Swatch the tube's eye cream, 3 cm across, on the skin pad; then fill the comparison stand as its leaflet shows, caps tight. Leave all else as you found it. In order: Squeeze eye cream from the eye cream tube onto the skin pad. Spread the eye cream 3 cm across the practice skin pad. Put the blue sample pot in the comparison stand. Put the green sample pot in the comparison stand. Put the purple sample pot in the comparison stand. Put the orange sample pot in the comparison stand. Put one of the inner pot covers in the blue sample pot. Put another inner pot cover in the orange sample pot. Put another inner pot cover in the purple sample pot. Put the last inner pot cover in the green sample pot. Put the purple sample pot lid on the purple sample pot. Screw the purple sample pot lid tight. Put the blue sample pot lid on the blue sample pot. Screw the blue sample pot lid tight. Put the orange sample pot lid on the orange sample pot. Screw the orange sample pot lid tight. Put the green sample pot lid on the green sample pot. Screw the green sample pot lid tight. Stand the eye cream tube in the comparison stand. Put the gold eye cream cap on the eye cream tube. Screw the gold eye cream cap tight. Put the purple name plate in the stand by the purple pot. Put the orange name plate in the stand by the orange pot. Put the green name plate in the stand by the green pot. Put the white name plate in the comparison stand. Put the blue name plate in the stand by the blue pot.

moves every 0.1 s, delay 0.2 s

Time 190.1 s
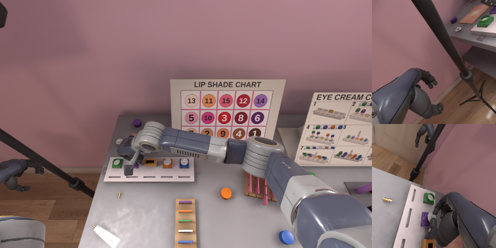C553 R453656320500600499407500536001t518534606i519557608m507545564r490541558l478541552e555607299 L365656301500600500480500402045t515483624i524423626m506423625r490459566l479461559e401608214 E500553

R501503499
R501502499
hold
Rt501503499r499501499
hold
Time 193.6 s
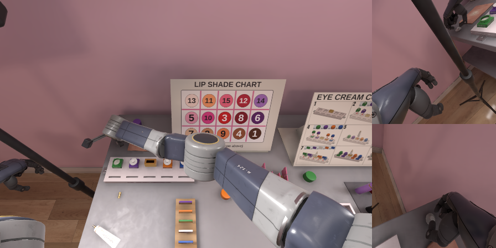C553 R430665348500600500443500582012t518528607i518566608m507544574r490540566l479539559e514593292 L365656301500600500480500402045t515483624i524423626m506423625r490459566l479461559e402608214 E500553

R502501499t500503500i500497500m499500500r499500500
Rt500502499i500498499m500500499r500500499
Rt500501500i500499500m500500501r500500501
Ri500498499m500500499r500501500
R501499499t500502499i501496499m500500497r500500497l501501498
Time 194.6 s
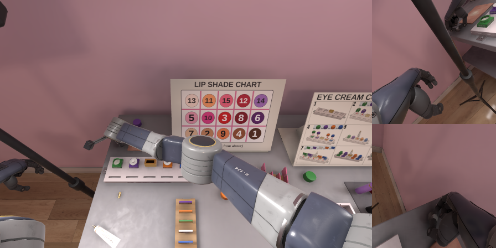C553 R430666348500600500443500582003t518534605i518560606m506544570r490540563l479539557e513593292 L365656301500600500480500402045t515483624i524423626m506423625r490459566l479461559e402608214 E500553

Rt500500501i500498501l500500501
Rt500501499i500499499
Rt500503498i500497498m500500497r500500497l500500497
hold
R502497498t501504499i501496499m500500497r500500497l501500497
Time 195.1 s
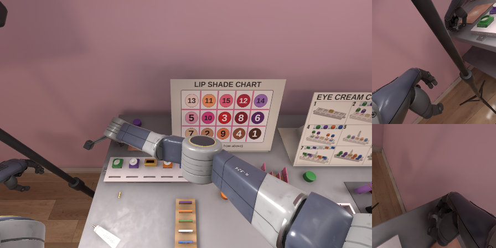C553 R430666348500600500443500582002t518534606i518558608m506543574r490540566l479539560e513593292 L365656301500600500480500402045t515483624i524423626m506423625r490459566l479461559e401608214 E500553

R502493498m500500497r500500497l501501498
R502485496m500500497r500500497l501501498
R503477491t500504498m500500497l500500498
R505471482m500500497r500501497l500500498e521499515
R508469473
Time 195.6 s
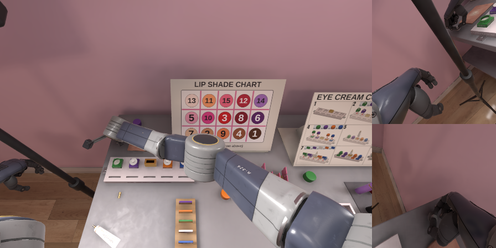C553 R430662347500600500443500582001t518535606i519558608m507544569r490540561l479540555e518594295 L365656301500600500480500402045t515483624i524423626m506423625r490459566l479461559e402608214 E500553

R510477462m500500497l500501498
R511488454
R511496456m500501498r499501499
R509502464
R506506476e504506498
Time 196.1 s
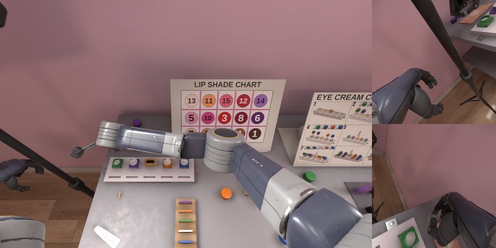C553 R435650328499600500443499582000t518535606i519558608m507544565r490541558l478541553e530599299 L365656301500600500480500402045t515483624i524423626m506423625r490459566l479461559e401608214 E500553

R504508486
R502505494
R501502497
hold
hold
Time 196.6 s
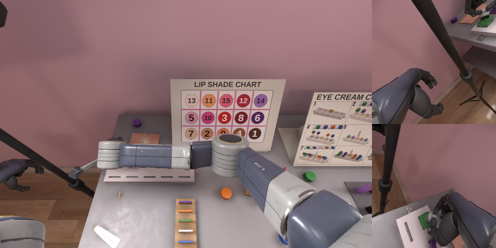C553 R437653319500600500443500582001t518535606i519558608m507545564r490542558l478541552e532601298 L365656301500600500480500402045t515483624i524423626m506423625r490459566l479461559e401608214 E500553

hold
R501501499
R501504499
R501505499
R500504499
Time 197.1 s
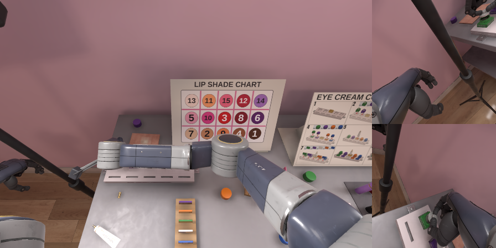C553 R437654319500600500443500582001t518535606i519558608m507545564r490542558l478541552e532601298 L365656301500600500480500402045t515483624i524423626m506423625r490459566l479461559e401608214 E500553

R500503499
R501503499
R501503499
R501503499
hold
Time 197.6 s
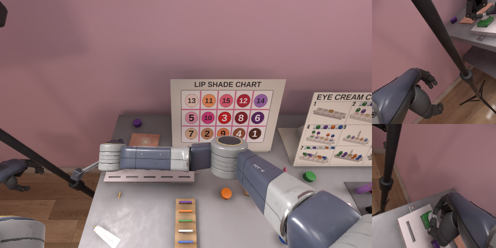C553 R437657319500600500443500582001t518535606i519558608m507545564r490542558l478541552e532602297 L365656301500600500480500402045t515483624i524423626m506423625r490459566l479461559e401608214 E500553

hold
hold
Rt500501500i500498499 Lt500501500m500499500
Rt500499500i500499500
Rt500498500i500502500
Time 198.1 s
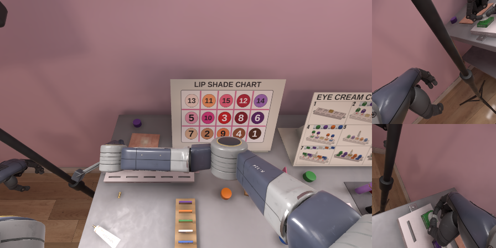C553 R437657319500600500443500582001t518535606i519558608m507545564r490542558l478541552e532602297 L365656301500600500480500402045t515483624i524423626m506423625r490459566l479461559e401608214 E500553

R501498499t500497501i500503500 L501498499
R501495499t500496501i500505500 L501491498
R502490500t500497500i499505500 L502484495
R505483499500501500500m500499505r500498503l500500502 L507481484500499500500
R510477499500502500500m500499507r501497504l500499503 L511483471500498500500
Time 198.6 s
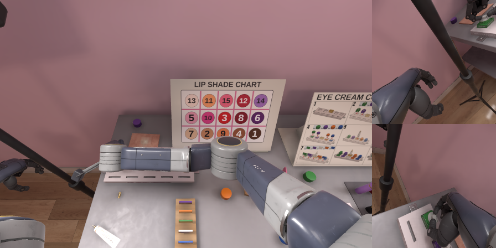C553 R437656319500600500443500582007t517531607i519562608m507545564r490542558l478541552e532602298 L365654301500600500480500402046t515484624i524423626m506423625r490459566l479461559e401607213 E500553

R522475499500502500500m500499507r500499506e517496509 L515488459500497500500
R534477499500502500500m500500505 L518493452500497500500
R544484500500503500500m500500503r500501503l500500502 L519496450500497500500
R550491500500504500500m500500502r500500502 L519498449500497499500
R552495500500505500500r500500502e543511497 L520500449500497499500
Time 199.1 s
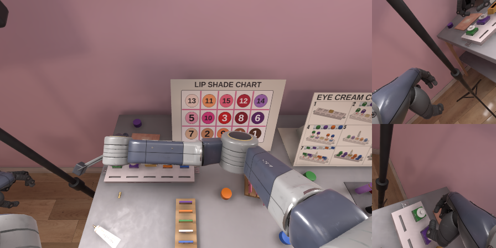C553 R448644319500600500446500584009t517530606i518564608m507543572r490540564l478540555e544603301 L372647281499600501485500401046t515484624i524423626m506423625r490459566l479461559e417610197 E500553

R553498500499505499500l500500502e544510494 L521500450499497499500
R553500500499505499500e544511489 L528500456499497499500
R553501500500505499500e543511484 L537500466499496500500
R553501500500505499500l501500501e543510481 L544500487499496500500
R553501500499506500500e542509477 L548500508500496499500
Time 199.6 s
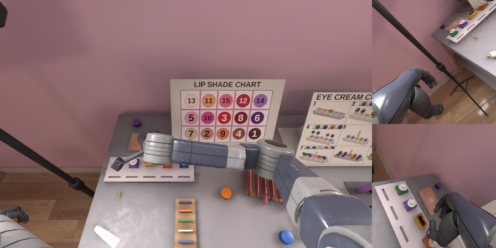C553 R476643320499600500454500589009t517530606i518564608m507543574r490540566l478540558e569610296 L385647256500600500492500400046t515484624i524423626m506423625r490459566l479461559e444612188 E500553

R552500500500506500500l501499501e542507474 L547500523500496499500
R552500500500506499500e541503472 L543500531500496499500
R552500500499506499500e540500470 L540500535500496499500
R552500500499505499500e540497467 L538499537500495500500
R552500500500505499500e539494465 L534499540500495500500
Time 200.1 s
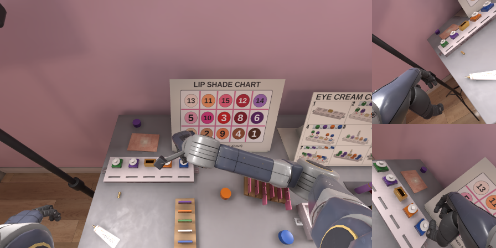C553 R505643321499600500464500593009t517530606i518564608m507543574r490540566l479539560e592613281 L409648265500600500500500400046t515484624i524423626m506423625r490459566l479461559e462615190 E500553

R552500500500505499500e537491463 L531499543501496499500
R552500499500505500500e535486462 L527499545501496500500
R551500500500505500500e533483460 L522499547500495500500
R551500500499504499500e529480461 L517500549500495500500
R549499500499504499500e525479462 L514500550500495500500
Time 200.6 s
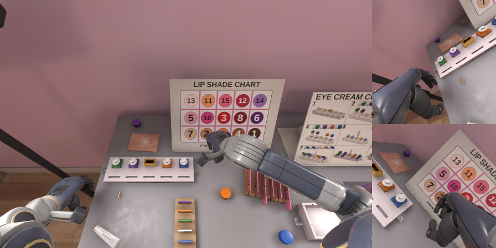C553 R534643321499600500473500596009t517530606i518564608m507543574r490540566l479539560e612606259 L426647289500600500509500400046t515484624i524423626m506423625r490459566l479461559e457623201 E500553

R544499500500503500500 L513500551500495500500
R537500500500502500500 L511499551501496500500
R527500500500502500500 L511499551501496500500
R517499499 L511500551500496500500
R508499499 L511500551500496500500
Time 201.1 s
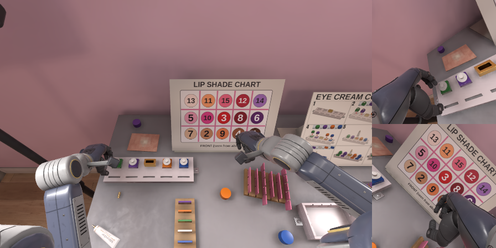C553 R557643322499600500479500598009t517530606i518564608m507543574r490540566l479539560e622597242 L433647318500600500518500402046t515484624i524423626m506423625r490459566l479461559e452634230 E500553

L511499551501496500500
L511499550501497500500
R500499499 L511500550501497500500
L511501551501497500500
L510502549501497500500
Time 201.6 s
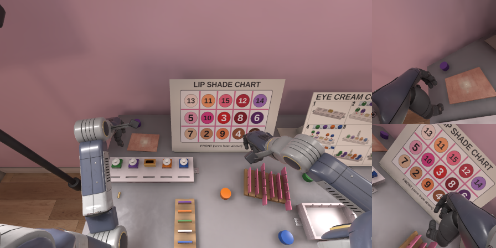C553 R561643321499600500479500598009t517530606i518564608m507543574r490540566l479539560e622596240 L440647347500600499525499403046t515484624i524423626m506423625r490459566l479461559e455633257 E500553

L509505543501498501500
L507509535501498500500
L504512520
L501514507501499500500
L500509501
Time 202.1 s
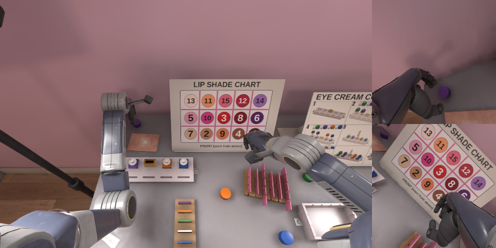C553 R561643321499600500479500598009t517530606i518564608m507543574r490540566l479539560e622596239 L445650370500600499529499404046t515484624i524423626m506422625r490459566l479461559e457627273 E500553

L499503499
hold
hold
hold
hold
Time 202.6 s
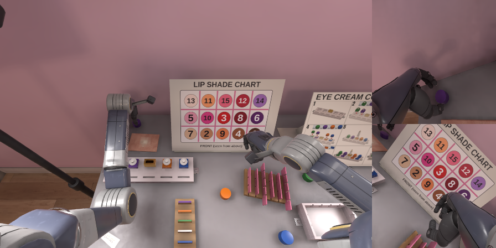C553 R561643321499600500479500598009t517530606i518564608m507543574r490540566l479539560e622596240 L445653372500600500530500405046t515484624i524423626m506422625r490459566l479461559e457627273 E500553

R498500499 L499500499
L498500499
hold
R499499499
hold
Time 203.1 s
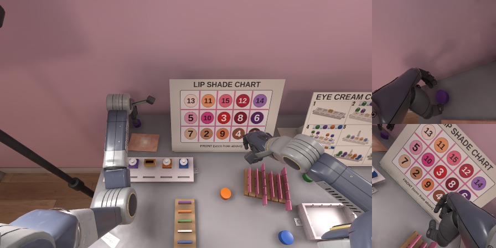C553 R560643321499600500479500598009t517530606i518564608m507543574r490540566l479539560e622596240 L445654372500600500530500405046t515484624i524423626m506422625r490459566l479461559e457627273 E500553

hold
L499504499
L500508499
L500512498
L500513498t500499500i500501500
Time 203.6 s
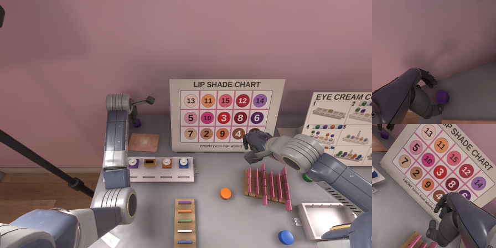C553 R560643321499600500479500598009t517530606i518564608m507543574r490540566l479539560e622596240 L445655372500600500530500405046t515484624i524423626m506422625r490459566l479461559e457628272 E500553

L499512499t500494500i500503500m500502500
L499509499t500498500i500502500
Lt500494499i500503499m500503499
Lt500501500i500500499m500501500
Lt500497500i500504500m500504500
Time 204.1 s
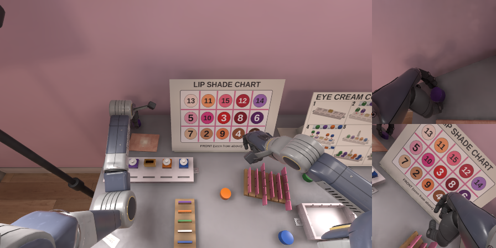C553 R560643321499600500479500598009t517530606i518564608m507543574r490540566l479539560e622596240 L445661371500600500530500405041t515481624i524425626m506424625r490459566l479461559e457628270 E500553

Lt500497501
Lt500496500m500505500
Lt500495500i500505500m500505500
Lt500499500
Lt500494499i500502500m500501500
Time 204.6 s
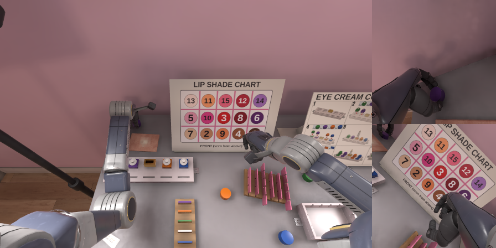C553 R560643321499600500479500598009t517530606i518564608m507543574r490540566l479539560e622596240 L445661371500600500530500405033t515477625i524429625m506429625r490459566l479461559e456628270 E500553

Lt501487497i499503499m500503499r500500497l501499498
Lt502481495i499506498m500505497
Lt501484496m500507497l501499497
Lt501484496i499509498m499509497r500500497l500500498
Ll500500498
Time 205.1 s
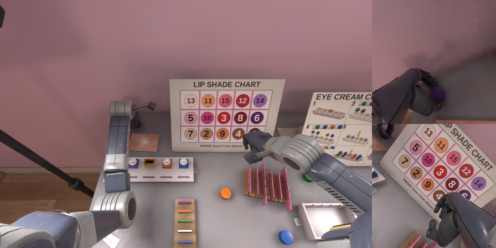C553 R560643321499600500479500598009t517530606i518564608m507543574r490540566l479539560e622596240 L445661371500600500530500405030t515475624i524429625m507429625r490459563l479460558e456628270 E500553

Lr500500497l500500498
Lm500508498r500500497l500499498
hold
L500497500r500499497l500499498
L500494499
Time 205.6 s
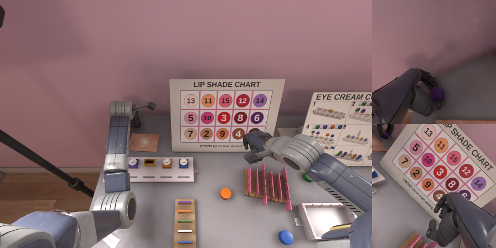C553 R560643321499600500479500598009t517530606i518564608m507543574r490540566l479539560e622596240 L445661371500600500530500405030t515475624i524430625m506430625r490460559l479460554e456628270 E500553

L500485496500501500500
L500477491500502500500r499499499l500499498
L502471481500504500500
L503470470500506500500
L504476460500507500500r500499499
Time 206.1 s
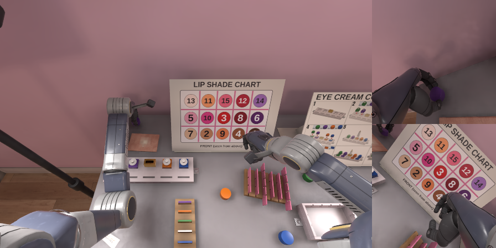C553 R560643321499600500479500598009t517530606i518564608m507543574r490540566l479539560e622596240 L445653369500600500528500404030t515475624i524430625m506430625r490458557l478459552e456629269 E500553

L506485452499508500500
L507492448499509500500
L506497447499509499500
L506500447499509499500
L506501448500508500500
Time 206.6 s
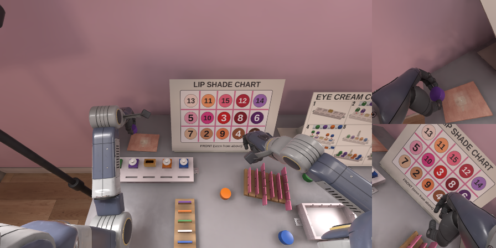C553 R560643321499600500479500598009t517530606i518564608m507543574r490540566l479539560e622596240 L448644345499600501513501401030t515475624i524430625m506430625r490457556l478458551e454634251 E500553

L506503454499506500500
L505504462499505500500
L503506474
L501508485499502499500
L500505493
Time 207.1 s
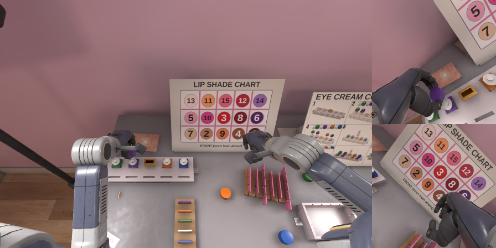C553 R560643322499600500479500598009t517530606i518564608m507543574r490540566l479539560e622596241 L452645321499600501501501400030t515475624i524430625m506430625r490457556l478458551e450634228 E500553

hold
L499500499
hold
hold
hold
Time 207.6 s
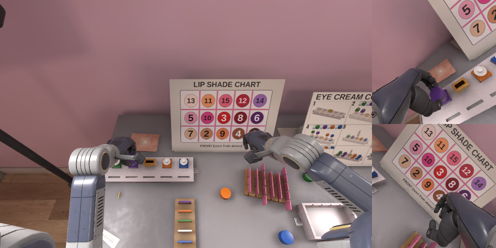C553 R560643322499600500479500598009t517530606i518564608m507543574r490540566l479539560e622596240 L452647319500600500500500400030t515475624i524430625m506430625r490457556l478458551e450633226 E500553

L499501499
L499503499
L500505499
L500505499
L499504499
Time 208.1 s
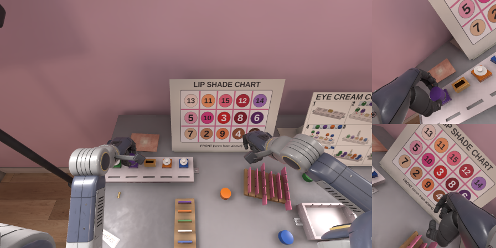C553 R560643322499600500479500598009t517530606i518564608m507543574r490540566l479539560e622596240 L452648319500600499500499400030t515475624i524430625m506430625r490457556l478458551e450633225 E500553

L499504499
L499505499
L500505499
L500503499
hold
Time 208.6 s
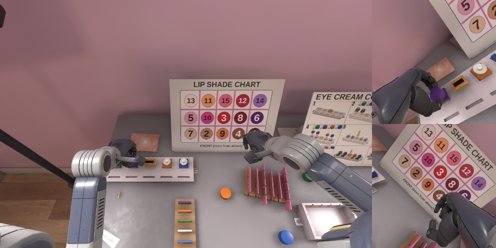C553 R560643322499600500479500598009t517530606i518564608m507543574r490540566l479539560e622596240 L452651319500600500500500400030t515475624i524430625m506430625r490457556l478458551e449633223 E500553

hold
L499499500
L499497500
L499496499t500485496i499509498
L500496499
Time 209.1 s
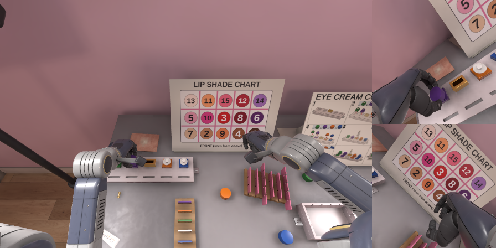C553 R560643322499600500479500598009t517530606i518564608m507543574r490540566l479539560e622596241 L452651319500600500500500400030t515475624i524430625m506430625r490457556l478458551e449633224 E500553

L500497499
hold
hold
hold
hold
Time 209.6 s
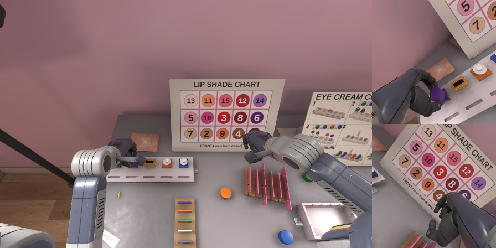C553 R560643322499600500479500598009t517530606i518564608m507543574r490540566l479539560e622596240 L452649319500600500500500400030t514475624i524430625m506430625r490457556l478458551e450633224 E500553

L499501499
L500503500
L500505499
L500504499
L499501499
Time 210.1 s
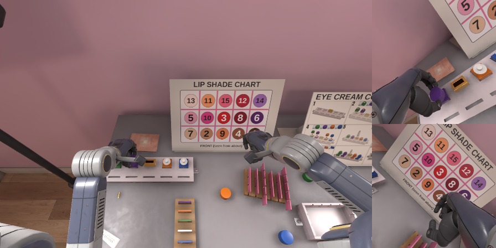C553 R560643322499600500479500598009t517530606i518564608m507543574r490540566l479539560e622596240 L452650319500600500500500400030t514475624i524430625m506430625r490457556l478458551e449633223 E500553

hold
hold
Lt502485497m500509497
L500500499
L500501499
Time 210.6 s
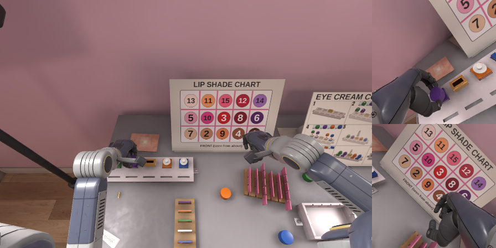C553 R560643322499600500479500598009t517530606i518564608m507543574r490540566l479539560e622596240 L452651319500600500500500400030t514475624i524430625m506430625r490457556l478458551e449633223 E500553

L499502499
L499502499
L499501499500509500500i499507498m500507497
L499501500500527500500
L499501500500539500500
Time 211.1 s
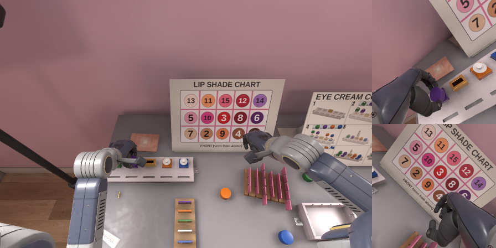C553 R560643322499600500479500598009t517530606i518564608m507543574r490540566l479539560e622596240 L452652319500600500498500400030t515476625i524431625m506430625r490457556l478458551e450633223 E500553

L499500500501542500500
L499500500501543500500
L499500499500543500500
L499500499500542500500
L499500500500542500500
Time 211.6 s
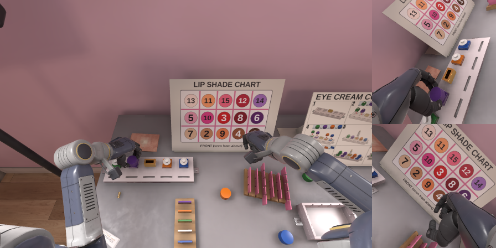C553 R560643322499600500479500598009t517530606i518564608m507543574r490540566l479539560e622596241 L452652319500600500432500427030t515476625i524431625m506431624r490457556l478458551e453635241 E500553

L499500500500533500500t500492498i499504499m500503499
L499500499500515500500t499500500i500501500m500500501
L500500499500501500500t500502500i500499500m500498500
L500499499500496500500t500503500i500497500m500497500
L499500499500483500500t500503500i500496500m500496500
